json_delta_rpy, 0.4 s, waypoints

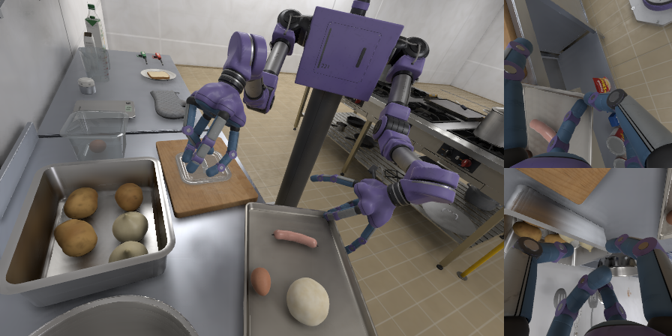R 838 -336 192, 63 -18 -76, 70 55 45, 56, tips 0 -45 179, 52 0 181, -1 31 189, 27 0 136. L 684 50 20, -18 -58 -79, -83 52 -19, 0, tips 0 4 176, 116 0 177, 0 -16 177, -116 0 177. Camera 1248 -158 510, -81 -8 -58, -23 96 18

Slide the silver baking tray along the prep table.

{"right": {"position": {"x": 24.5, "y": 68.4, "z": -11.1}, "rotation": {"roll": -10.9, "pitch": 1.7, "yaw": 23.0}, "thumb": {"thumb_x": 0.0, "thumb_y": -0.2, "thumb_z": 0.0}, "index": {"index_x": -3.6, "index_y": 0.0, "index_z": -1.9}, "middle": {"middle_x": 0.0, "middle_y": 0.1, "middle_z": 0.0}, "ring": {"ring_x": 0.2, "ring_y": 0.0, "ring_z": -6.4}}, "left": {"position": {"x": -0.1, "y": 0.0, "z": 0.1}, "thumb": {"thumb_x": -1.0, "thumb_y": -14.0, "thumb_z": -9.9}, "index": {"index_x": -0.1, "index_y": 0.0, "index_z": 0.0}, "middle": {"middle_x": 1.7, "middle_y": 24.0, "middle_z": -16.0}, "ring": {"ring_x": 0.1, "ring_y": 0.0, "ring_z": 0.0}}}
